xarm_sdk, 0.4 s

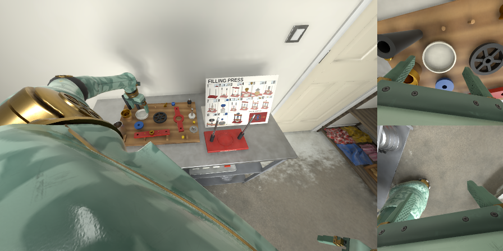R 351 -448 844, 0 0 -100, 0 -100 0, 110. L 317 650 877, 1 0 -100, 31 -95 0, 102. Base. Head 40 55. Camera 88 47 1481, 44 37 -82, 64 -77 0
right.set_servo_cartesian([350.9, -448.4, 843.7, -180.0, 0.0, 0.0])
right.set_gripper_position(850)
left.set_servo_cartesian([317.0, 650.1, 877.1, 179.8, -0.5, 17.9])
left.set_gripper_position(787)
base.move(0.0, 0.0, 0.0)
head.move(39.8, 54.7)

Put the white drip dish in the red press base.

right.set_servo_cartesian([350.9, -448.7, 843.5, -180.0, 0.0, 0.0])
left.set_servo_cartesian([316.9, 652.0, 867.7, 180.0, -0.4, 18.5])
